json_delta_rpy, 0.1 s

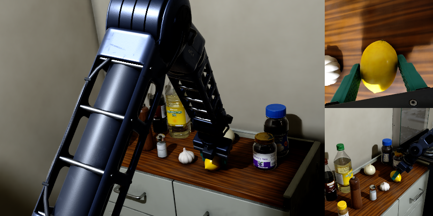R 621 578 29, 16 46 -87, 76 -62 -19, 57. Camera 320 -448 643, 14 92 -36, 98 -19 -11

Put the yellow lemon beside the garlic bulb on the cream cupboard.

{"arm": {"grip": 0.65}}
